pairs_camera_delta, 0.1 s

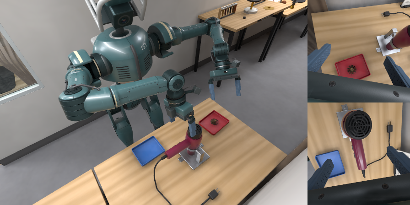R 112 92 686, 23 79 56, 56 36 -75, 110. L 335 -33 801, 14 99 8, -99 15 -4, 110. Base. Camera 812, -7 -69 -72

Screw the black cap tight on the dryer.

R: position x=-30 y=+4 z=-3 rotation rx=-5.5 ry=-1.3 rz=-6.5 | L: position x=+0 y=+0 z=+0 | base forward=+0 left=+0 turn_left=+0.0
